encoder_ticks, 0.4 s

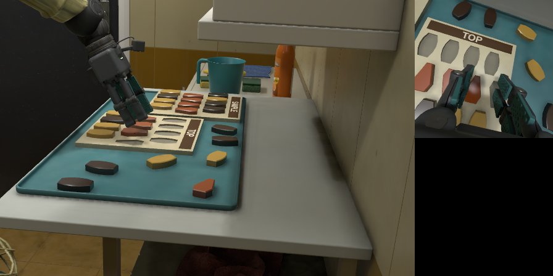R joints 144 32 41 120 94 47 70, 719 -107 70, 49 6 -87, 14 -99 0, 46. Torso joints 470. Camera 1108 -1146 390, -20 93 -32, 97 23 5
3692,2411,2520,3415,3122,2579,2847,46,470

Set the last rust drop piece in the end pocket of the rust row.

3681,2443,2489,3343,3113,2580,2806,69,470
